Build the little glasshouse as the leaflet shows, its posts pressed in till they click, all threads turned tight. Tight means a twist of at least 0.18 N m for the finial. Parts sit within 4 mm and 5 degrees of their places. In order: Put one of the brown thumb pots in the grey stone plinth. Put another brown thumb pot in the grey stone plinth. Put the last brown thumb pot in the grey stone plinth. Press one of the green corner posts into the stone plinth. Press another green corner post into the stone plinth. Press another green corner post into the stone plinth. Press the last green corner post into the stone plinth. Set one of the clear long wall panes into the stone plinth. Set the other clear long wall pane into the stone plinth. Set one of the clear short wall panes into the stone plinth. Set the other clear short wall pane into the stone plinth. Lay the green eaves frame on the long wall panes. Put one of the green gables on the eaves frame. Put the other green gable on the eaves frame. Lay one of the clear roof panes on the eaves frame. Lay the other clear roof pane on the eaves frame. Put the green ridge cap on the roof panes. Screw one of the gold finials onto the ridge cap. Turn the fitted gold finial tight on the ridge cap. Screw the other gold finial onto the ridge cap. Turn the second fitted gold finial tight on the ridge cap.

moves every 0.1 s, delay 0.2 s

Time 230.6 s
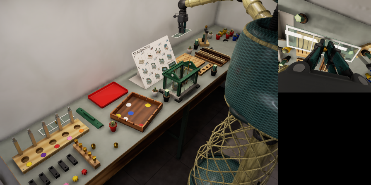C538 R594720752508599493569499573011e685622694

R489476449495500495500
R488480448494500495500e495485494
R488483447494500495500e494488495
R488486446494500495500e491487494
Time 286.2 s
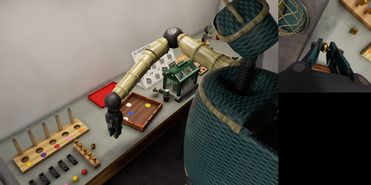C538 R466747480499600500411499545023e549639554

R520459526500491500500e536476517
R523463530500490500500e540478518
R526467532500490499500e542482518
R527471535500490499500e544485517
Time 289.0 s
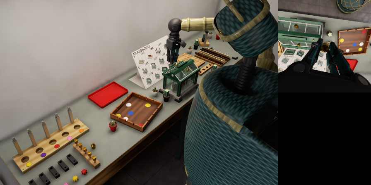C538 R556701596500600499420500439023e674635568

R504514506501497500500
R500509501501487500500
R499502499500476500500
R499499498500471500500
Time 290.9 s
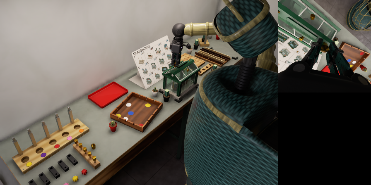C538 R561715602500600500458500409023e675640569

R499508499
R499507499
R500504499
hold
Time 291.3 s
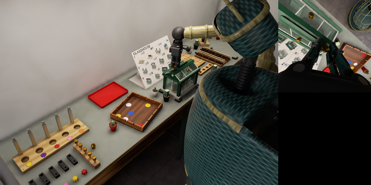C538 R561719602500600500458500409023e675641569

hold
R499500499500522500500e501502500
R499500499500544500500
R499500499500551500500e500500500
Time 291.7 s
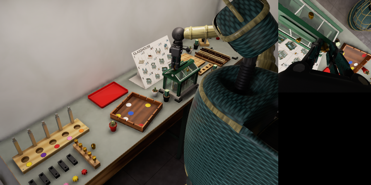C538 R561719602500600500447500415023e675641569

R499500499500551500500
R499500499500551500500e500500500
R499500499500552500500
R499500499500552500500e500499500
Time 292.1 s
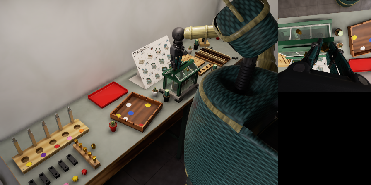C538 R561719602500600500405500467023e675641569

R499500499500551500500
R499500499500551500500e500500500
R499500499500552500500
R500500499500551500500e500500500
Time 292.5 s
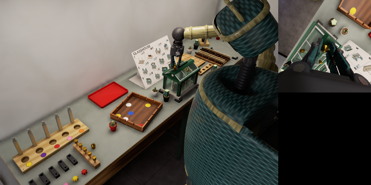C538 R561719602500600500415500552023e675640569

R500500499500551500500
R499500499500552500500e500499500
R499500499500552500500
R499500499500551500500e500500500
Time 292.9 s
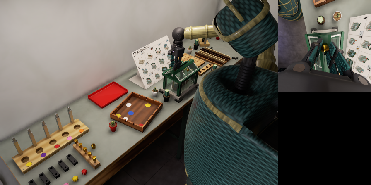C538 R561719602500600500476500597023e675640569

R499500499500551500500
R500500499500552500500
R500500499500552500500e499499500
R500500498500551500500
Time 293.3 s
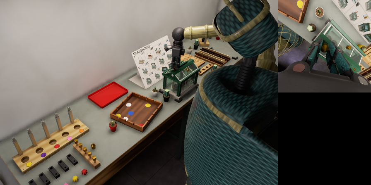C538 R561719602500600500543500590023e675639569

R499500498500551500500e500500500
R499500498500551500500
R499500498500552500500e500499500
R499500498500551500500
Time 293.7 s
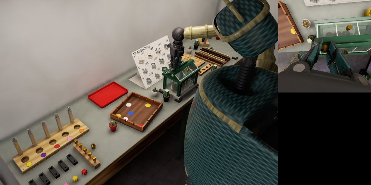C538 R561719602500600501597500524023e674638569

R499500498500551500500e500499500
R499500498500552500500
R499500498500552500500e500499500
R499500498500551500500
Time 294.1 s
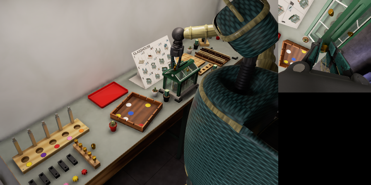C538 R561719602500600501590500457023e674637569

R499500498500551500500e500499500
R499500498500551500500
R499500498500548500500e499499500
R499500499500530500500
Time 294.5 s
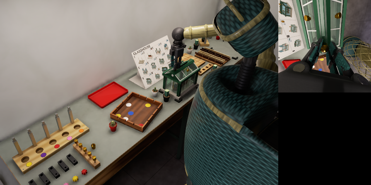C538 R561719602501600500525500403023e674636569

hold
hold
R499500499500500500500
hold
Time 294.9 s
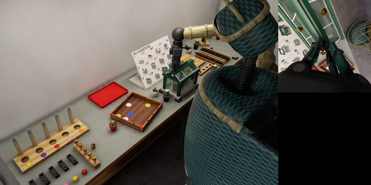C538 R561719602501600500499500400023e674636569

R499500499500496500510
R499500499500478500507
R499499499500458500500e501502500
R500499499500450500500
R500500499500449500500e502504500
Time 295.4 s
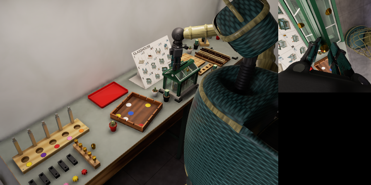C538 R561719602501600500531500405030e674636569

R500499500500448500500
R500500500500448500500e501503500
R499500499500449500500
R499500499500449500500e502504500
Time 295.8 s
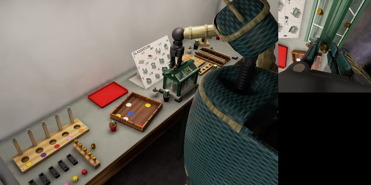C538 R561719602500600500584500446030e674637569

R500499499500448500500
R500500499500448500500
R499499500500448500500e501502500
R499499500500448500500
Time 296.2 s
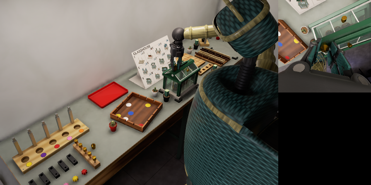C538 R561719602500600500595500531030e674638569

R500499499500449500500
R500499499500449500500e501502500
R500499499500448500500
R500500499500448500500e501503500
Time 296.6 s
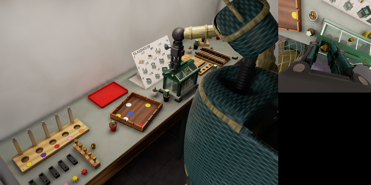C538 R561719602500600500546500589030e675639569

R499500499500448500500
R499500499500449500500e501503500
R499499500501449500500
R500500500501448500500
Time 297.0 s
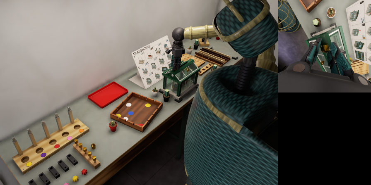C538 R561719602500600500478500598030e675639569

R499499499500448500500e501501500
R499499499500449500500
R500500499500449500500e501502500
R500500499500448500500
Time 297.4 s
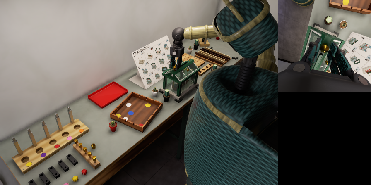C538 R561719602500600500411500546030e675640569

R500500499500448500500e501503500
R499499499500449500500
R499500500500449500500e501502500
R499499500500448500500
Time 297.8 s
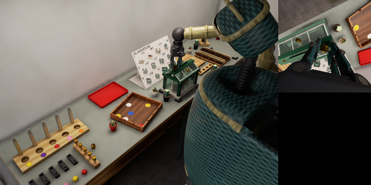C538 R561719602500600500405500469030e675641569

R500500499500448500500e501503500
R500499499500455500470
R500499499500492500500
R499499500500531500500e500500500
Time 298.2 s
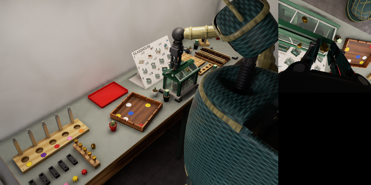C538 R561719602500600500451500413030e675642569

R499499499500549500500
R499499499500552500500e500499500
R499499499500552500500
R499499499500552500500e499498500
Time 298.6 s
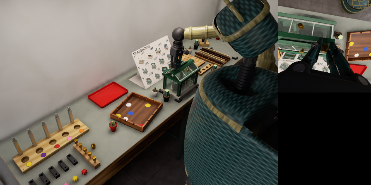C538 R561719602500600500410500456023e675641569

R499499499500552500500
R499499499500552500500e500500500
R499499499500552499500
R500499499500552500500e500500500
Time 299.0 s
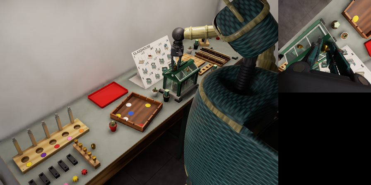C538 R561719602500600500405500533023e675640569

R500499499500552500500
R500499499500551499500e500499500
R499499499500551500500
R499499499500552500500e500499500
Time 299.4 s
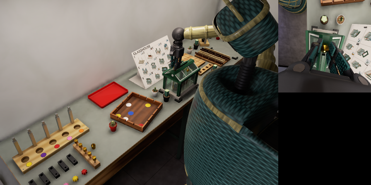C538 R561719602500600500456500590023e675640569

R499499499500552500500
R500499499500551500500e499498500
R500499499500551500500
R500499499500552500500e499498500
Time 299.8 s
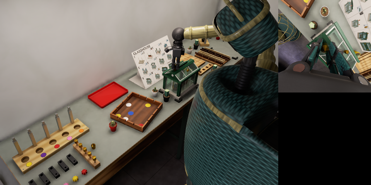C538 R561719602500600500533500595023e675639569

R500499498500552500500
R500499498500552500500e500500500
R499499498500552500500
R499499498500552500500e500500500
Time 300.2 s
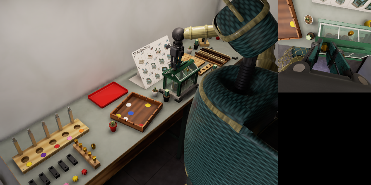C538 R561719602500600501590500544023e674638569

R499499498500552500500
R499498498500551500500
R499498498500551500500e500499500
R499498498500552500500
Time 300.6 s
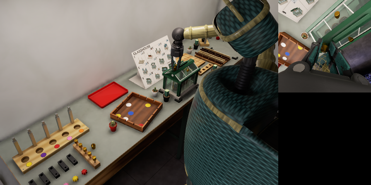C538 R561719602500600501594500467023e674637569

R499498498500552500500e500499500
R499498498500551500500
R499498498500551500500
R499498498500548500500e499499500
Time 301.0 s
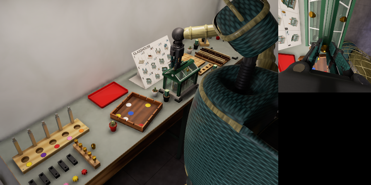C538 R561719602501600500543500410023e674637569

R499498498500530500500
R499498498500511500500
hold
hold
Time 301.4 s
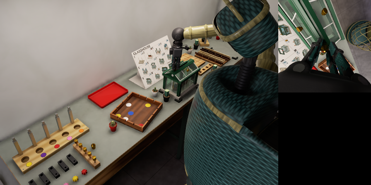C538 R561719602501600500498500400023e674636569

R499498499500477500510
R499498499500455500507e501502500
R499498498500448500500
R500500499500448500500e501503500
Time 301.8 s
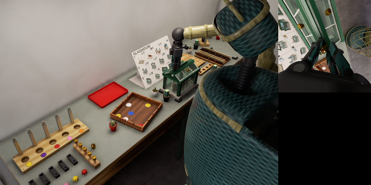C538 R561719602501600500530500405031e674636569

R500500500500449500500
R500500500500449500500e501503500
R499499499500448500500
R499500499500448500500e501502500
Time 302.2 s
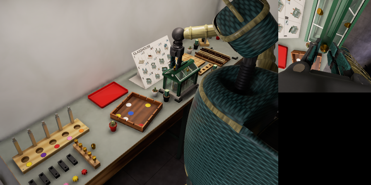C538 R561719602500600501589500454030e674637569

R500500499500448500500
R500500499500448500500e502504500
R500499500500449500500
R500500500500449499500e498502501
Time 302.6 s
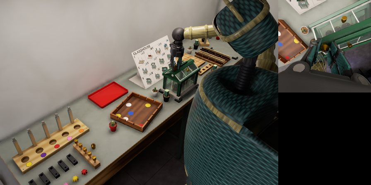C538 R561719602500600500595500531030e675638569

R499499499500448499500
R499499499500448500500e501503500
R500499499500449500500
R500500499500449500500
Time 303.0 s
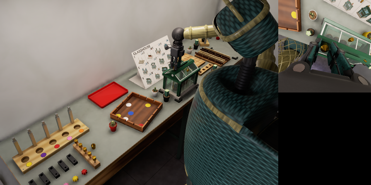C538 R561719602500600500545500589030e675639569

R499500499500448500500e501502500
R499500499500448500500
R500500499500449500500e501503500
R500499500500448500500
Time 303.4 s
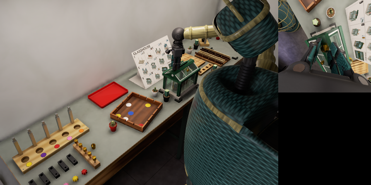C538 R561719602500600500469500595030e675640569

R500500500500448500500e501503500
R499499499500449500500
R499499499500448500500
R499499499500448500500e501502500
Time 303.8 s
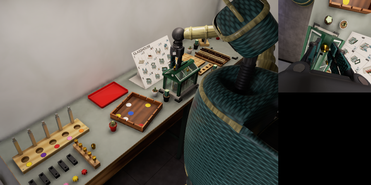C538 R561719602500600500411500546030e675640569

R499499499500449500500
R500500499500448500500e501503500
R500500500500448500500
R500500500500449500500e501503500
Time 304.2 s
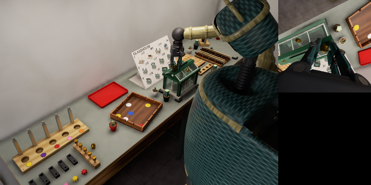C538 R561719602500600500405500469030e675641569

R499499499500449500500
R500500499500455500470
R499499499500491500500e501502500
R499499499500531500500
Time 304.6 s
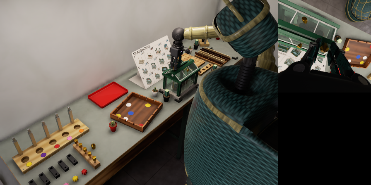C538 R561719602500600500445500417030e675642569

R499499499500549500500
R499499499500552500500e499498500
R499499499500552500500
R499499499500552500500e500500500
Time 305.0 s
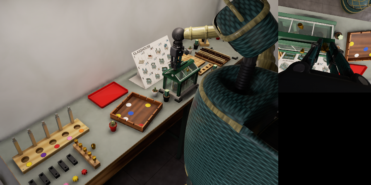C538 R561719602500600500410500455023e675641569

R499499499500552500500
R499499499500552500500e500499500
R499499499500552500500
R500499499500551500500e499498500
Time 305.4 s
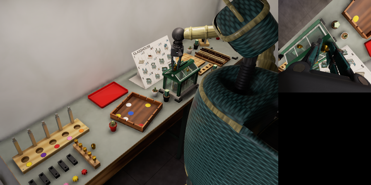C538 R561719602500600500405500533023e675641569

R500499499500551500500
R500499499500552500500e500500500
R499499499500552500500
R500499499500552500500e499499500
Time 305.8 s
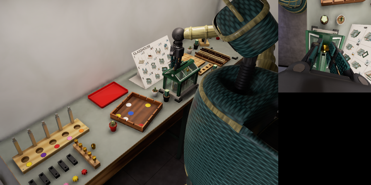C538 R561720602500600500456500590023e675640569

R500499499500552500500
R500499499500551500500e500500500
R500499499500551500500
R500499498500552500500e499499500
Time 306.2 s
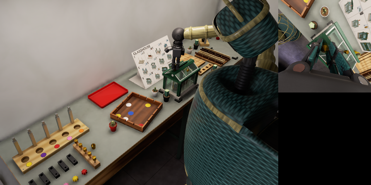C538 R561720602500600500523500597023e675639569

R500499498500552500500
R500499498500552500500e499499500
R499498498500551500500
R499498498500552500500e500499500
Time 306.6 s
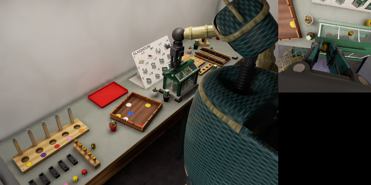C538 R561720602500600501590500544023e675638569

R499498498500552500500
R500498498500552500500e500499500
R499498498500551500500
R499498498500552500500e499498500
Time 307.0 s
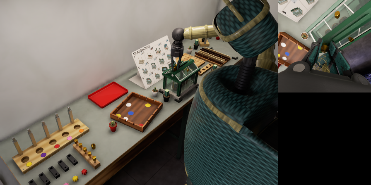C538 R561720602500600501594500467023e674638569

R499498498500552500500
R499498498500551500500e500500500
R499498498500551500500
R499498498500548500500
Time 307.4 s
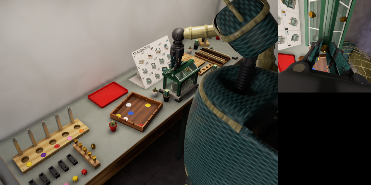C538 R561720602501600500544500410023e674637569

R499498498500531500500
hold
hold
hold
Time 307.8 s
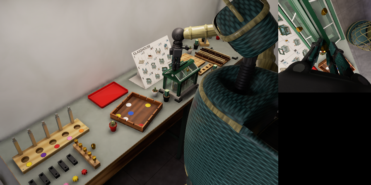C538 R561720602501600500498500400023e674636569

R499498499500478500510e502504500
R499498499500456500507
R499498499500448500500
R499499499500448500500e501503500
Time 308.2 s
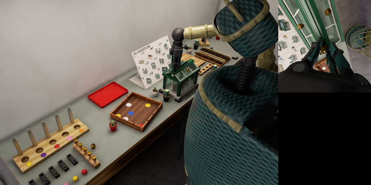C538 R561719602501600500530500405030e674637569

R499500499500448500500
R500501499500448500500e502504500
R500500500500448500500
R500500499500449500500e501503500
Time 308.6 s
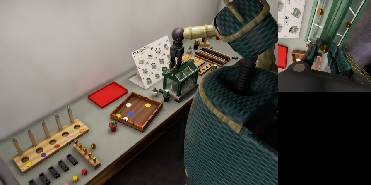C538 R561719602500600501589500454030e674638569

R499499499500449500500
R500499499500448500500e501503500
R500499500500448500500
R500500499500449499500
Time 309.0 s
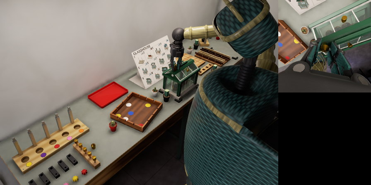C538 R561719602500600500595500531030e675638569

R499499499500448499500e498501501
R499499499500448500500
R500500500500449500500e501503500
R500500499500449500500
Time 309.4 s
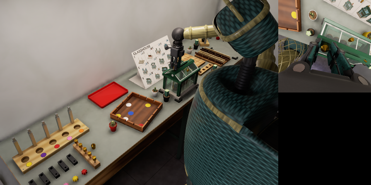C538 R561719602500600500545500589030e674639569

R500500499500448500500e501503500
R499499499500448500500
R499500499500448500500e501502500
R499499500500449500500
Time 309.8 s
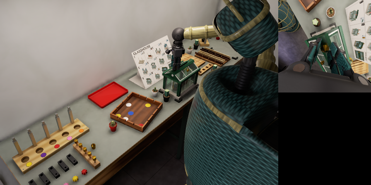C538 R561720602500600500479500598030e675640569

R500499500500449500500e501503500
R500499499500448500500
R500500499500448500500e501503500
R499500499500448500500
